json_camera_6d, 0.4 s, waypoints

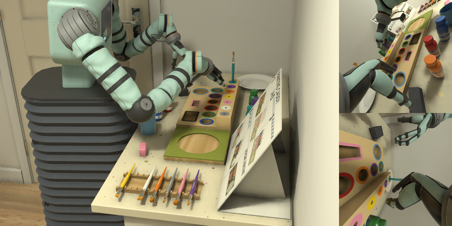R 200 -119 1721, 70 60 39, 1 -56 83, 10, tips 13 23 105, 13 55 105, 5 36 61. L 50 -180 1871, 3 90 44, -73 -27 62, 80, tips 12 7 104, 18 -85 105, 3 -85 105. Base. Camera 780, -3 -90 -44
{"right": {"position": [0.200, -0.119, 1.721], "rotation": [-0.713, 0.573, 0.403, 0.015, -0.563, 0.826], "gripper": 0.010, "thumb": [0.013, 0.023, 0.105], "index": [0.013, 0.055, 0.105], "middle": [0.005, 0.036, 0.061]}, "left": {"position": [0.050, -0.180, 1.871], "rotation": [-0.677, 0.341, -0.652, -0.735, -0.274, 0.620], "gripper": 0.080, "thumb": [0.012, 0.007, 0.104], "index": [0.018, -0.085, 0.105], "middle": [0.003, -0.085, 0.105]}, "base": [0.000, 0.000, 0.000]}

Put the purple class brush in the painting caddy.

{"right": {"position": [0.169, -0.054, 1.612], "rotation": [-0.720, 0.244, 0.649, 0.385, -0.638, 0.667], "gripper": 0.011, "thumb": [0.013, 0.023, 0.105], "index": [0.013, 0.055, 0.105], "middle": [0.005, 0.037, 0.062]}, "left": {"position": [0.050, -0.180, 1.871], "rotation": [-0.677, 0.343, -0.651, -0.735, -0.275, 0.620], "gripper": 0.079, "thumb": [0.012, 0.007, 0.104], "index": [0.017, -0.085, 0.106], "middle": [0.003, -0.085, 0.105]}, "base": [0.000, 0.000, 0.000]}
